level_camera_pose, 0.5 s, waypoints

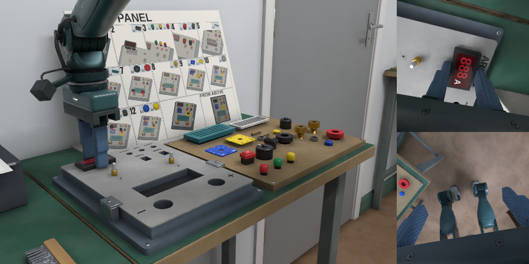R 526 -1 836, 0 100 0, 99 0 15, 110. L -183 236 613, 0 100 0, -68 0 73, 35. Base. Camera 269, 0 30 95, 100 1 0
R632500459500600500599500515110 L454559403500600500432500573035 B500500500

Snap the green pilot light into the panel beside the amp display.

L454558403500600500433500574050
